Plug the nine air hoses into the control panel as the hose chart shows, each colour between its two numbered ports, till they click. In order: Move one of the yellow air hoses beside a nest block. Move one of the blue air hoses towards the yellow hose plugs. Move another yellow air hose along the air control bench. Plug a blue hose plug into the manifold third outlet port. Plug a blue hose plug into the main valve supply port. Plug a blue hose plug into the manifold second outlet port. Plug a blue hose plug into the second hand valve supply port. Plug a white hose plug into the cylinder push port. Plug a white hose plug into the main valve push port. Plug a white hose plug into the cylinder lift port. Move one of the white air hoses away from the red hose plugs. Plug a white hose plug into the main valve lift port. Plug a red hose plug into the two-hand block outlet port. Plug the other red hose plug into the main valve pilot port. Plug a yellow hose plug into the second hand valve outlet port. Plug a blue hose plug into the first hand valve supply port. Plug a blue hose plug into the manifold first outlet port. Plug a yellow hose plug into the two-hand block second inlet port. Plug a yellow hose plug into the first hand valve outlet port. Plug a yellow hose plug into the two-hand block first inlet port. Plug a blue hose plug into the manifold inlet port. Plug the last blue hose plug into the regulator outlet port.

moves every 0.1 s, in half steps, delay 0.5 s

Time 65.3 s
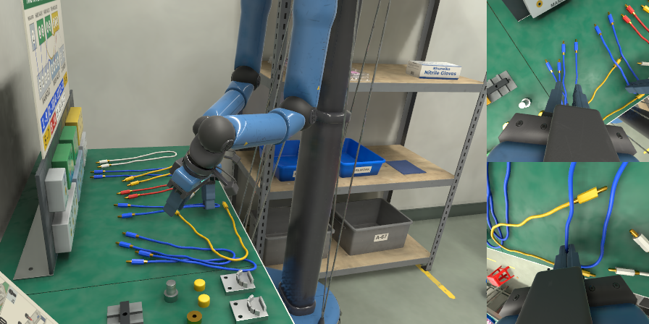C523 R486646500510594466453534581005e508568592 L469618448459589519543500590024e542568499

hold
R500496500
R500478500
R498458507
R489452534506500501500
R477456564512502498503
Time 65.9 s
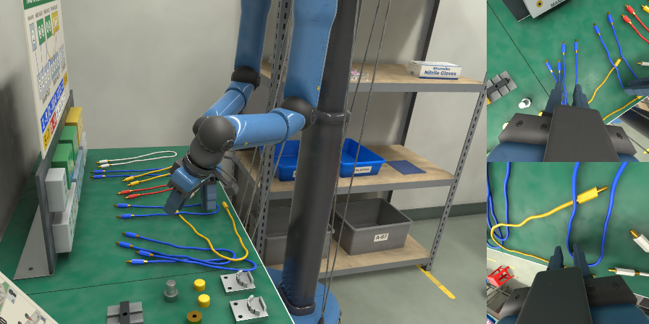C523 R486646500510594466453534581024e508568592 L469618448459589519543500590024e542568499

R472470586514504499500
R468484597517504499504
R467492600517502499500
R467492600517502499500
R466492601519504498500
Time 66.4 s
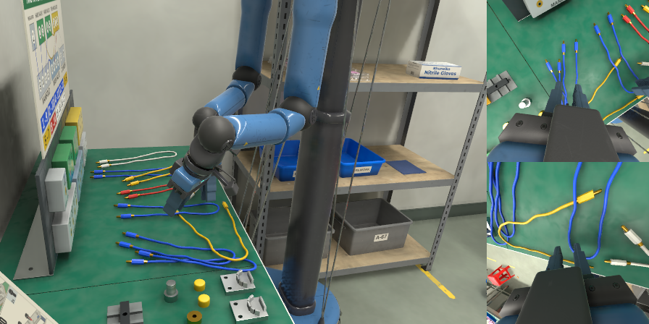C523 R485639503509594467453533582024e509568595 L469618447459589519543500590024e542568499

R466492601519504498503
R466492601519504498500
R466492601519504498500
R466494601517506499500
R467494600517506499503
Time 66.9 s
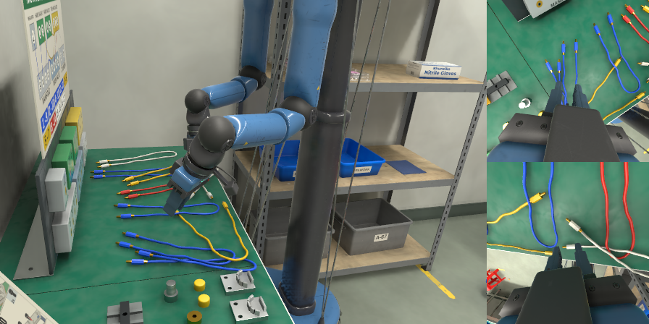C523 R477633529510598481456521587028e514568607 L469618448459589519543500590024e542568499

R471492589517504499500
R476494573514502499500
R485500542509502498500
R494504515
hold
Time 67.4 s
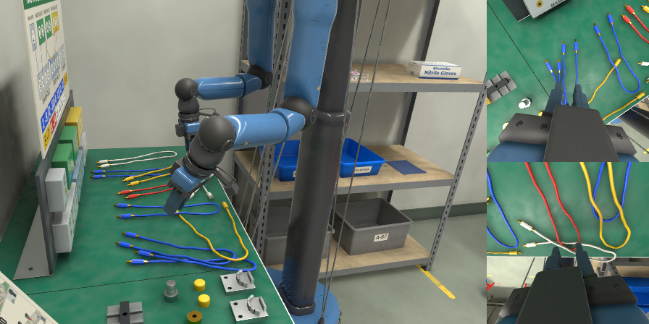C523 R467631557512599496460508591031e521568611 L469618448459589519543500590024e542568499

hold
hold
R498516501501500502485
R495536504
R491558505500498500500
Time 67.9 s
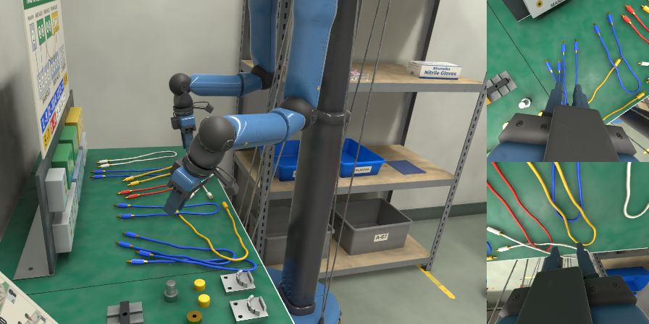C523 R462630572513599505463501593034e523567610 L469618448459589519543500590024e542568499

R490570503
R495562504500498500500
R501546504
R504534505
R505526503
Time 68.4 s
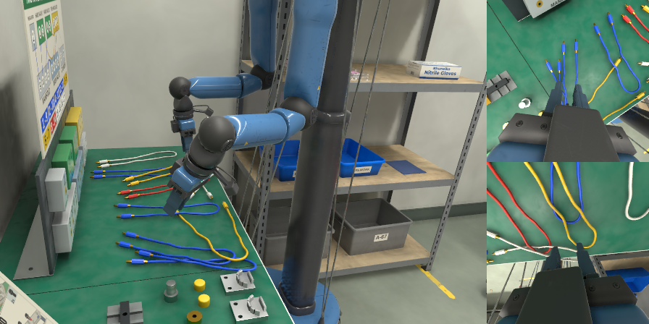C523 R462634573512599505463500593034e523567609 L469618448459589519543500590024e542568499

R504514502
hold
hold
R502500499500500500481
hold
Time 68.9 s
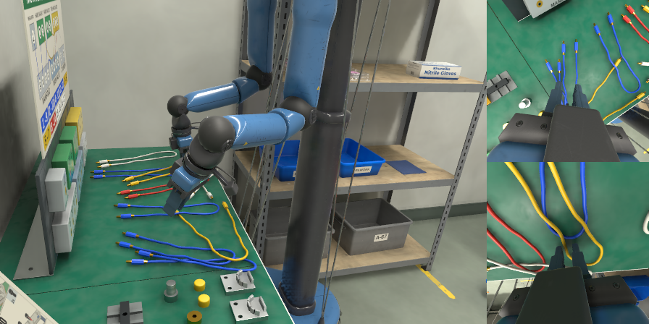C523 R461649574513599506461500592019e520568608 L468618448459589519543500590024e542568499

hold
R500500500
hold
hold
R500496500
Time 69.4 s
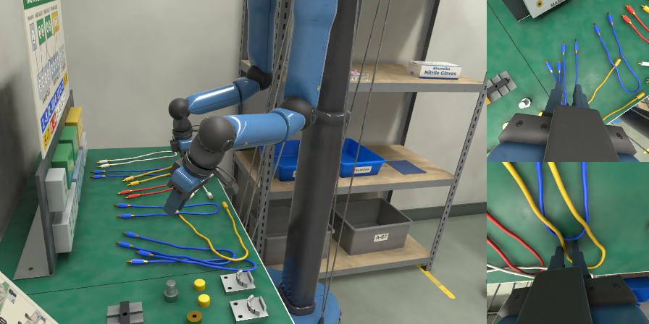C523 R461651574513599505461500592019e520568608 L469618448459589519543500590024e542568499

R500490500
R498476501500500503500
R500460503501500507500
R504440505502500516500
R504418505501498524500
R501402507501498527500
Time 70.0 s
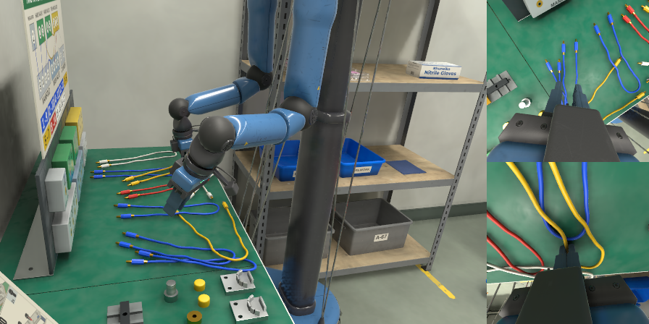C523 R461651574513599506461500592005e520568608 L469618448459589519543500590024e542568499

R495398507502500529500
R488398504504500527500
R480398503504500525500
R471398502506502523500
R463400501507502522500
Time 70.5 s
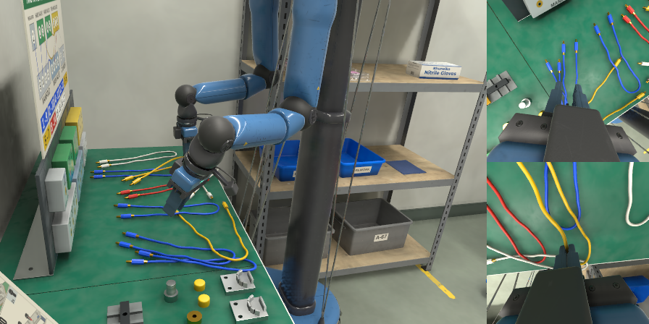C523 R461637574501600506461495592005e528566613 L468618448459589519543500590024e542568499

R455404498506502521500
R448406498507504522500
R443408499509504524500
R441408496507502528500
R439408497505502529500
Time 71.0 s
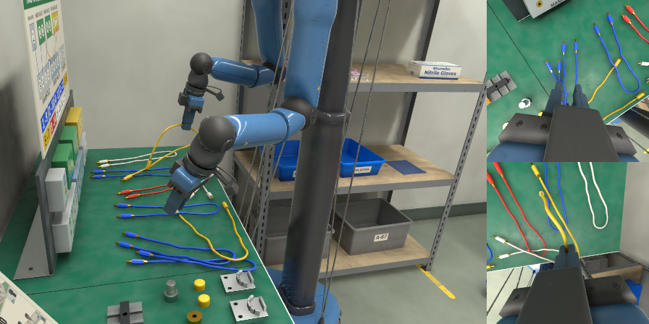C523 R457608576476597510464482592005e533564620 L469618448459589519543500590024e542568499

R440410499507500528500
R440410502506502526500
R438412506503504523500
R437422520501506517500
R433436538497512512500
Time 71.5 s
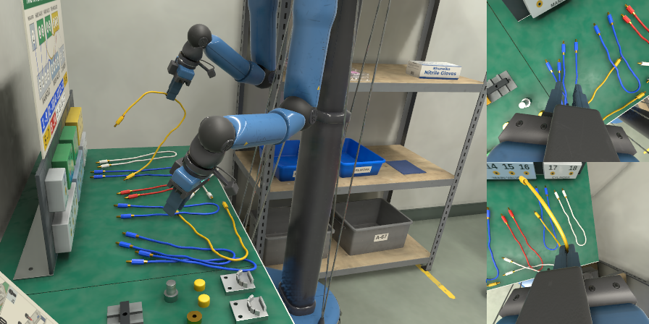C523 R443582575455588516472469591005e523567612 L469618448459589519543500590024e542568499

R435454559493516508500
R440476576491520502500
R453492576490520500500
R467500562492516499500
R481502538494510499500
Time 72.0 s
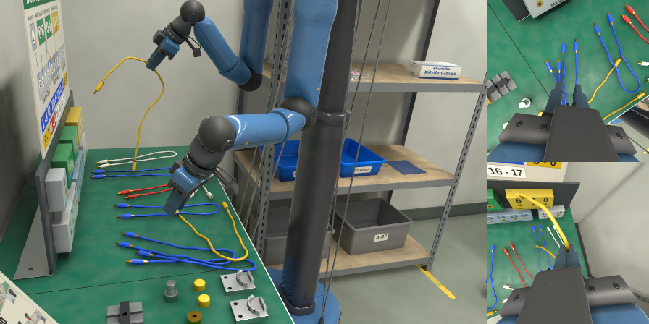C523 R426559577438576520482461590005e509568601 L469618448459589519543500591024e542568499

R494500515
hold
hold
hold
R500500500
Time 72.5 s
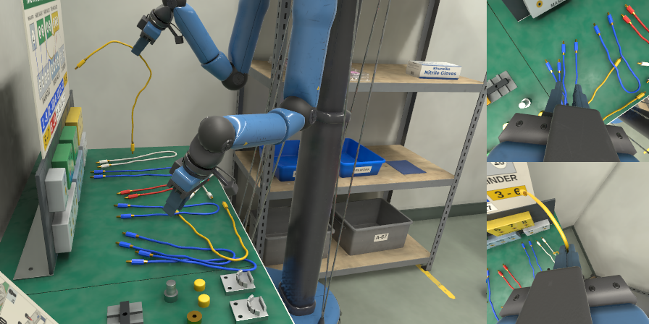C523 R411552595440576524498468595005e497567598 L468618448459589519543500590024e542568499

hold
hold
hold
hold
hold
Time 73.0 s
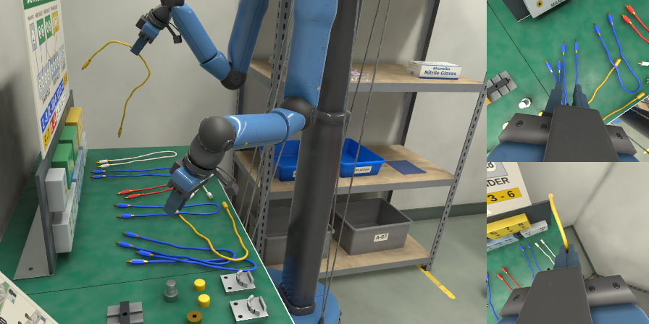C523 R411552597441577525500469595005e496567598 L469618447459589519543500590024e542568499

hold
hold
hold
hold
hold
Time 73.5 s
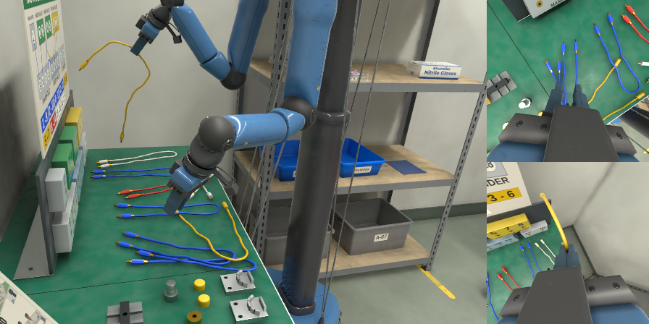C523 R410553597441577525500469595005e496567598 L469618448459589519543500590024e542568499

hold
hold
hold
hold
hold
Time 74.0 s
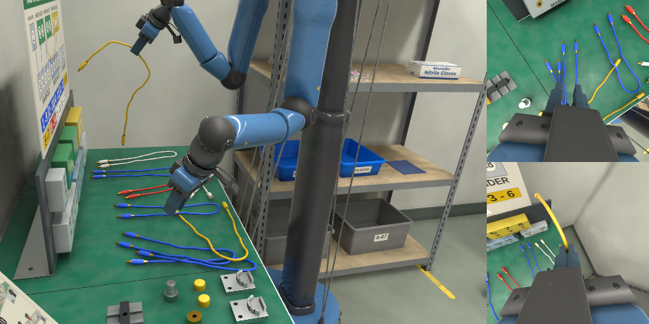C523 R410553597441577525500469595005e496567598 L469618448459589519543500590024e542568499

hold
hold
hold
hold
hold
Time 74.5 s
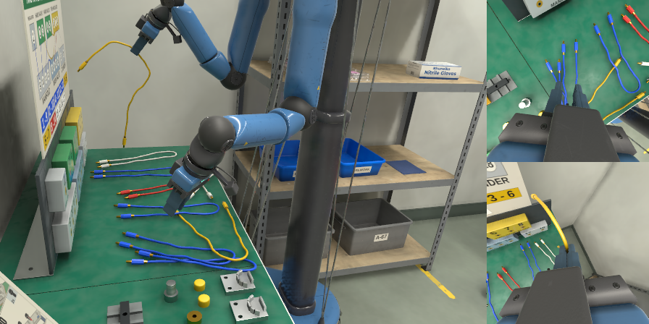C523 R410553597441577525500469595005e496567598 L469618448459589519543500590024e542568499

hold
hold
hold
hold
hold
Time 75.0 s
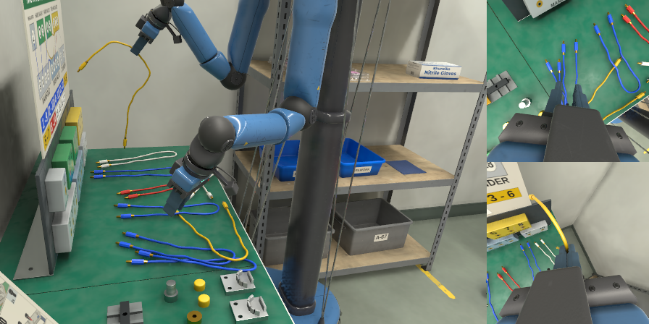C523 R410553597441577525500469595005e496567598 L469618448459589519543500590024e542568499

hold
hold
hold
hold
hold
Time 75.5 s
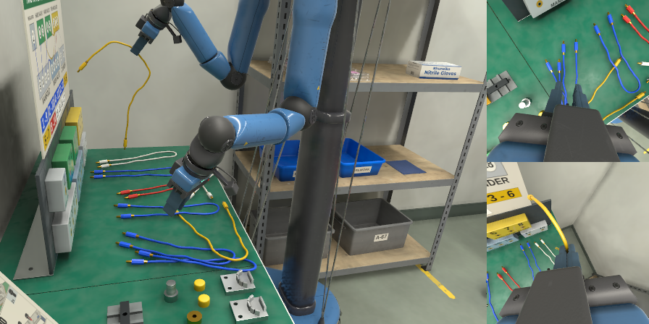C523 R410553597441577525500469595005e496567598 L469618448459589519543500590024e542568499

hold
hold
hold
hold
hold
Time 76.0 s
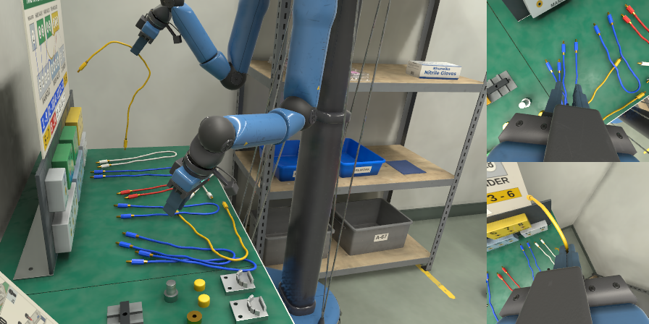C523 R410553597441577525500469595005e496567598 L469618448459589519543500590024e542568499

hold
hold
R496502514499500498500
R490504526496502498500
R488506533496502498500
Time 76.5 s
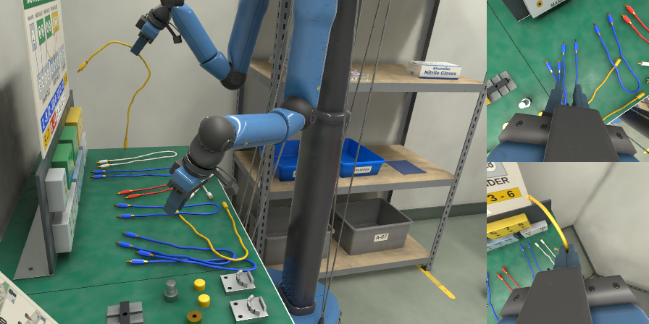C523 R410553597441577525500469595005e496567598 L469618448459589519543500590024e542568499

R487508536496502498500
R490510536495502497500
R495518535495502494500
R501538533494502492500
R509558531493502491500
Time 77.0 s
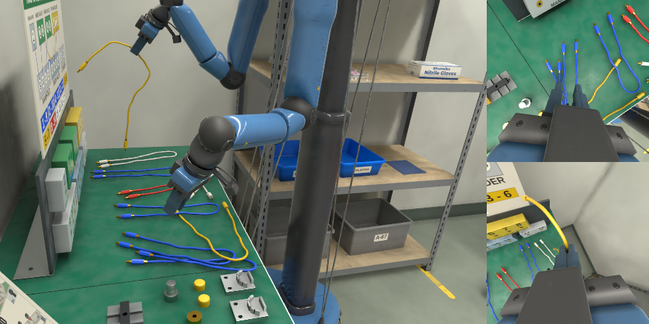C523 R409553599442578524500470596005e495567599 L469618447459589519543500590024e542568499

R521574524494502489500
R532586515496504488500
R542590508497504487500
R546592507498502488500
R546592507500502487500
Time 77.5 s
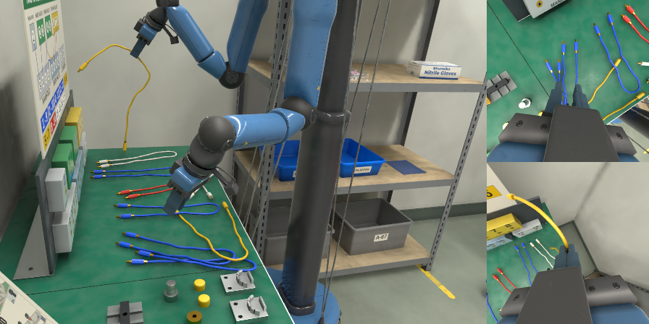C523 R407559609446582521500475597005e496567602 L469618448459589519543500590024e542568499

R546590507500504487500
R546590507500504487500
R546590507500502487500
R545586505500502487500
R542582505501502489500
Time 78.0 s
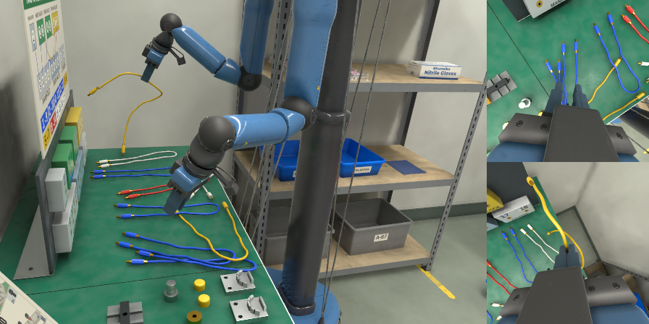C523 R416582613456588519500479598005e512568603 L469618448459589519543500590024e542568499

R541582506501502489500
R539580504501502492500
R539580504502502493500
R539580504503502495500
R538580503505500496500
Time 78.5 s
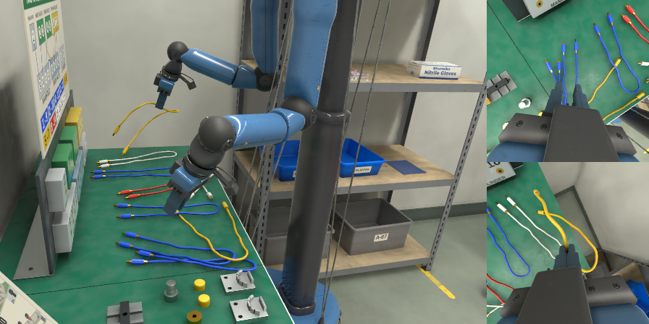C523 R429608615468593520500479598005e526567603 L469618448459589519543500590024e542568499

R537578504506500498500
R532566502
R525550503
R512526503
R503508500
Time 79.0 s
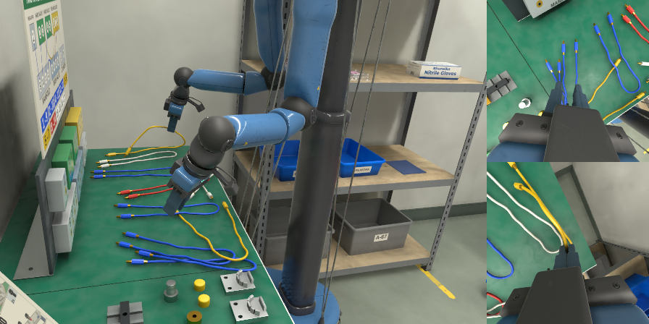C523 R440631617476595523501477597005e533566603 L469618448459589519543500590024e542568499

hold
R500498500
hold
hold
hold
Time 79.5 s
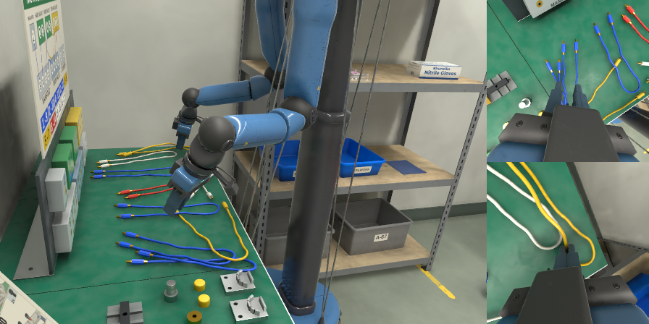C523 R447646617477594525500474597005e536565603 L469618448459589519543500590024e542568499

hold
hold
hold
hold
hold
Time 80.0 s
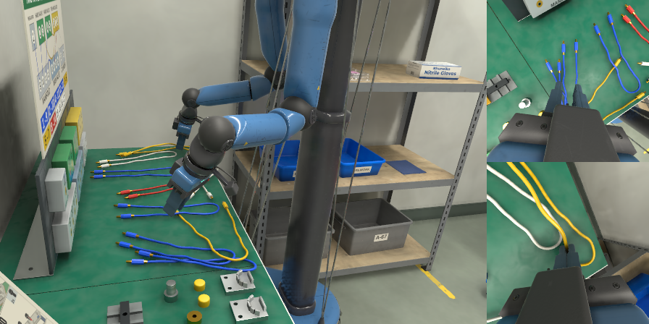C523 R447646617477594525500474597005e536565603 L469618448459589519543500590024e542568499

R497480500502500503500
R494456499505500506500
R494432499507500509500
R492414499509500511500
R490408497510502513500
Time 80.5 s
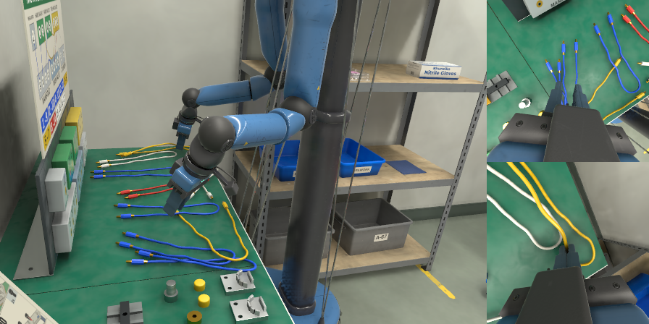C523 R447646617477594525500474597005e536565603 L469618448459589519543500590024e542568499

R489414499508506514500
R493442501506518508500
R498476501502528503500
R500516500498526497500
R503548500493520491500
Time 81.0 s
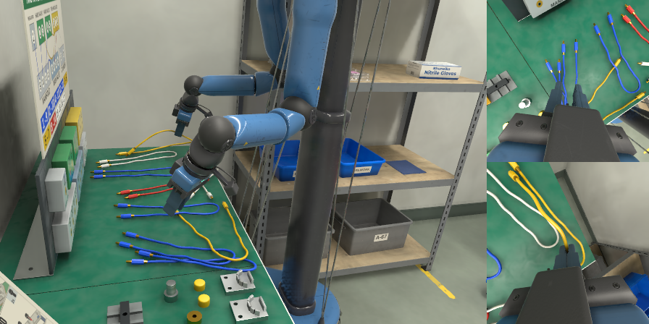C523 R445629617470590531503469595005e541564605 L469618448459589519543500590024e542568499

R506564501491512489500
R508570501491506489500
R511572501490504487500
R508568501490504490500
R506560501491504492500
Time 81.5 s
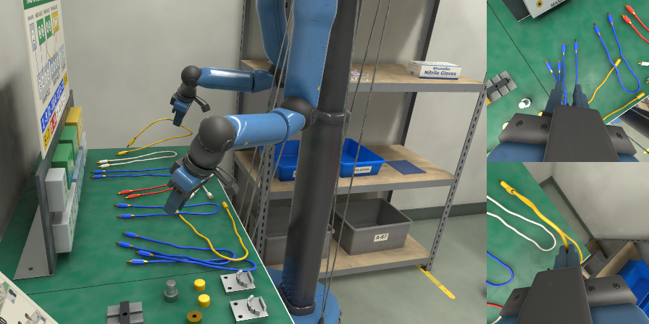C523 R444623617474589538521467592005e539564608 L469618448459589519543500590024e542568499

R504546499494502492500
R503524500
hold
hold
hold
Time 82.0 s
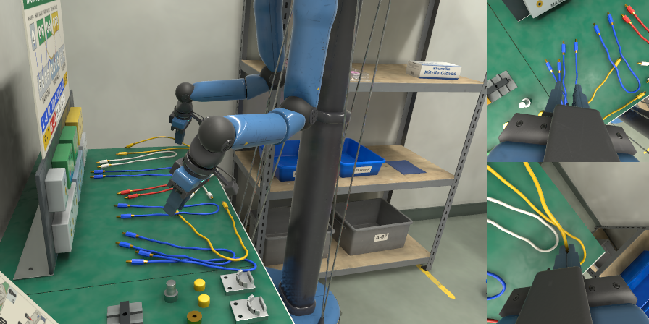C523 R447642617486594531524473593005e532566605 L469618448459589519543500590024e542568499

hold
hold
R500500500
hold
hold
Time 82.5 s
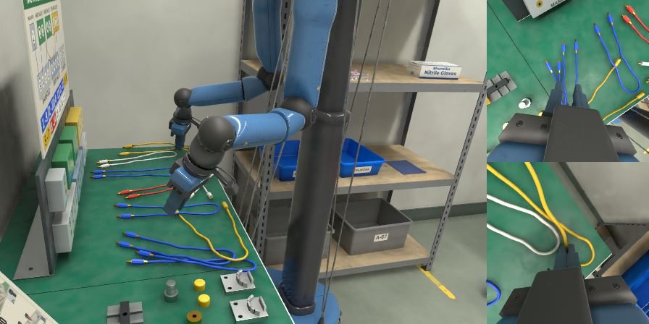C523 R447647617489595529523474594005e530567604 L469618448459589519543500590024e542568499

hold
hold
hold
hold
hold
hold
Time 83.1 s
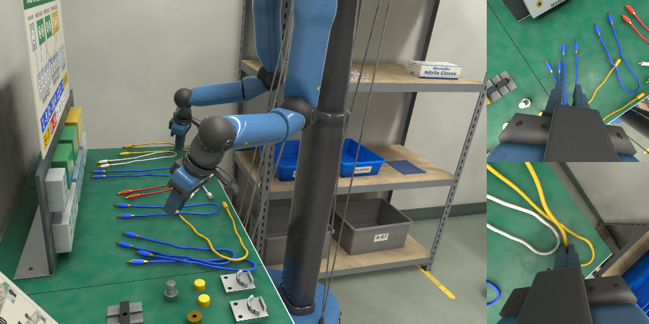C523 R447647617489595529523474594005e530567604 L469618448459589519543500590024e542568499

hold
hold
R500500500500496500500
R500500497499490498500
R500502497497490492500
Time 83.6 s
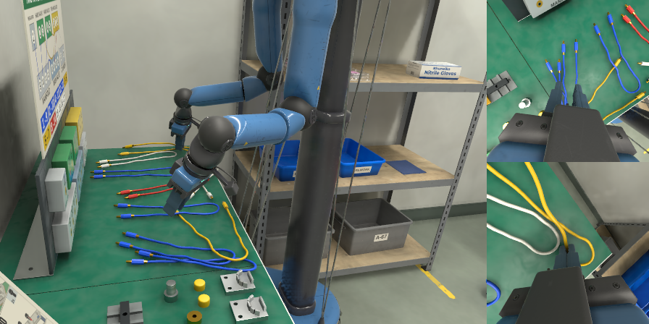C523 R447647617489595529523474594005e530567604 L469618448459589519543500590024e542568499

R502504499493492488500
R500504500492496486500
R500502500494502487500
R500500500497502492500
hold
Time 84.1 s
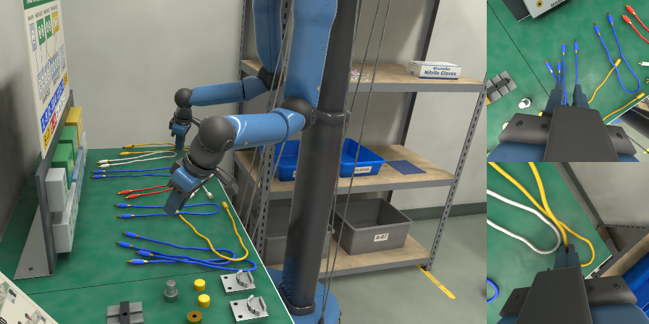C523 R447647617489595528519474595005e530567604 L469618448459589519543500590024e542568499

hold
hold
R499486498505498506500
R497470500507496512500
R496452498511492520500
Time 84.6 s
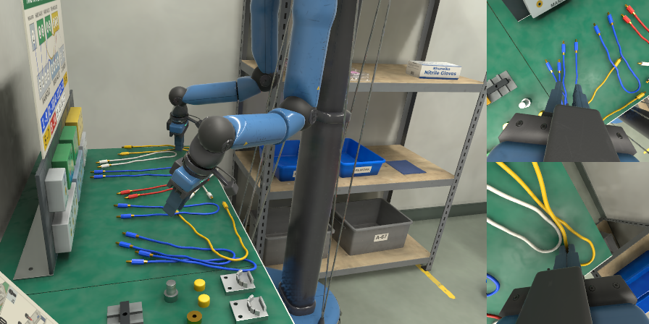C523 R447648617498597523515478596005e525567603 L468618448459589519543500590024e542568499

R494438499516490526500
R494434499517490528500
R494442499514490524500
R500488500503496508500
R503538500493502488500
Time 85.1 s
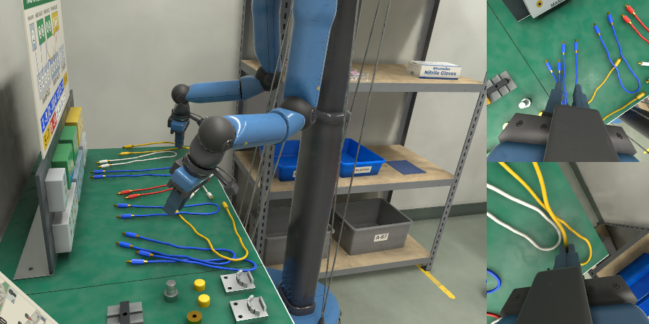C523 R447643617491596526514475596005e528567603 L468618448459589519543500590024e542568499

R503560500488506479500
R503562500488508479500
R504552502489506480500
R506538501492504486500
R506520501495502494500
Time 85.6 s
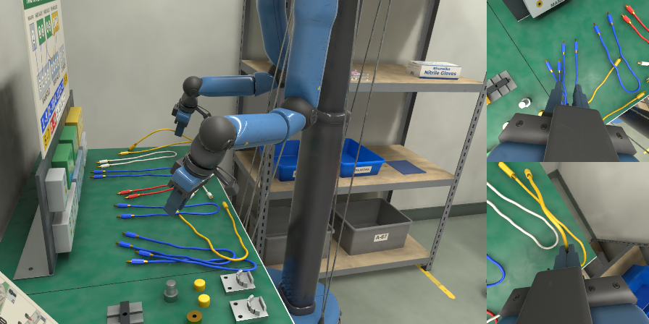C523 R446633617475591534512468594005e539564607 L469618448459589519543500590024e542568499

hold
R500498500
hold
hold
hold
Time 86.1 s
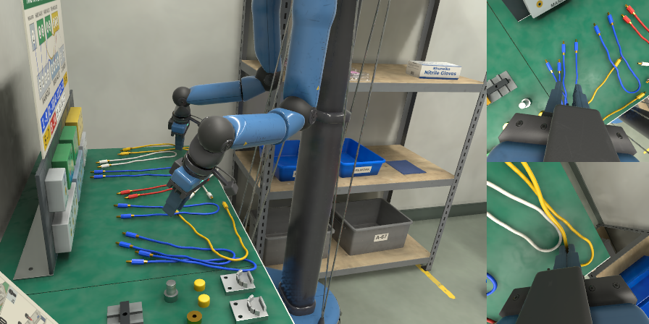C523 R447647617492596526512475596005e529567604 L468618448459589519543500590024e542568499

hold
hold
R500500500500500500519 L487508516500494500500
R500496500 L471516534500486500503
R500478500 L455526553499478498500
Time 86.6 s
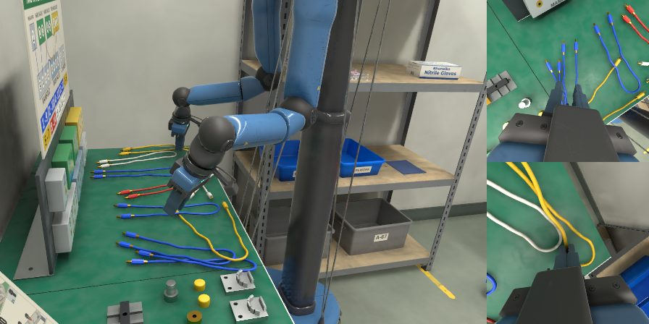C523 R447647617492596526512475596005e528567603 L469618448459589519543500590024e542568499

R500460500500498500500 L444530568499472498505
R492454496497488502500 L440534573499470498500
R482456494495476507500 L438534573500470500500
R477464490495470509500 L438534573500470500500
R476476489495468509500 L438534573500470500504
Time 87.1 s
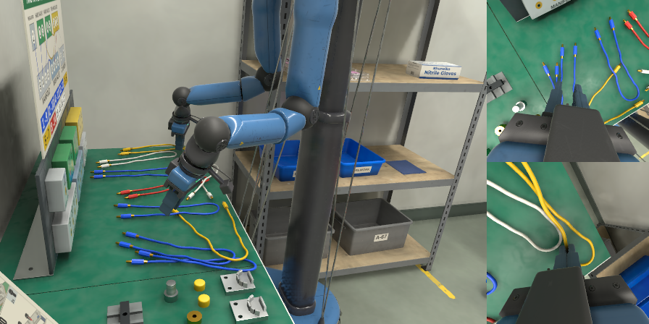C523 R447646617492596526512475596005e528567603 L464620452458589516536500593026e543568500

R476482489492466509500 L438534573502470499500
R474480490492466509500 L438534573502470499500
R474480490492466509500 L444530565500472500500
R474480490491468507500 L455524553500478500500
R475480491491468507500 L474516531501488502500
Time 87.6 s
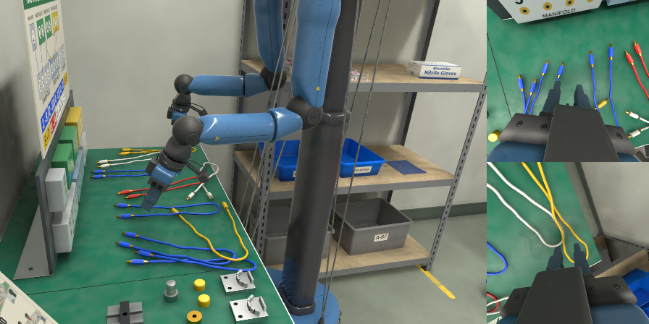C523 R443635615483597520495479598024e532566603 L447630472457590503508501600033e546568501

R477480490491466507500 L490508510501496502500
R476480489489466506500
R476480489488468504500
R476480489488468504500
R474480490488468504500
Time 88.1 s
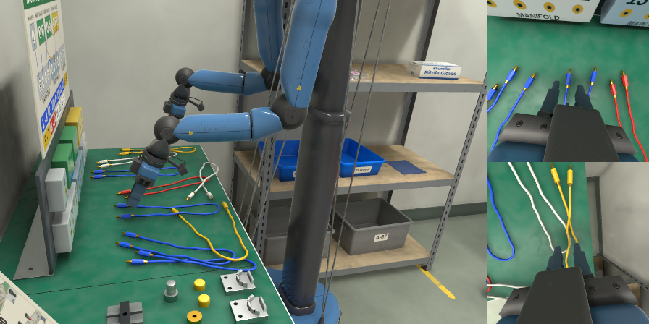C523 R436630612471596504466486593024e533566601 L433638489458591492484501599033e536568499

R474480490488468504500
R476480489487468503500
R476480489488466502500
R476480489488468502500
R481484492490474500500
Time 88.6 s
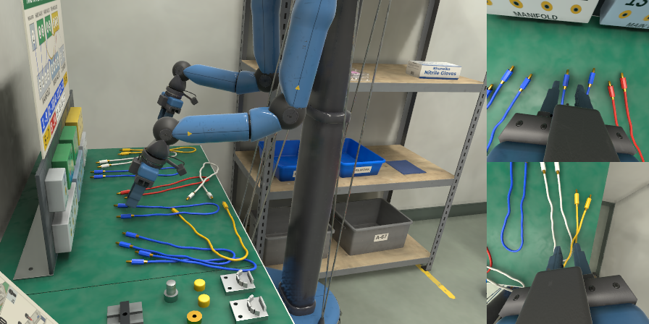C523 R429624609468593484439492578024e527567600 L433639490458590493483500599033e535568499

R486488496493482501500
R493494498
R499496498499498498500
hold
hold
